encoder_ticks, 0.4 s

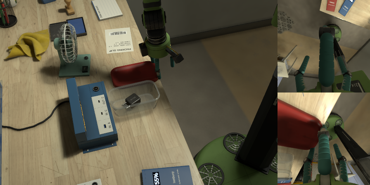R joints -17 106 -57 119 -108 21 -75, 143 -439 924, -10 10 -99, -96 -26 7, 69. L joints 110 12 -89 79 -72 98 -111, 477 -1 1290, 0 0 -100, 0 -100 0, 102. Torso joints 909. Camera 887 -85 1761, -55 -34 -76, -50 87 -2
1860,3251,1396,3406,816,2287,1200,69,3296,2180,1037,2948,1230,3168,787,102,909

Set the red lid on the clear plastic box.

1857,3253,1394,3404,827,2276,1187,52,3296,2179,1037,2948,1230,3168,787,102,909
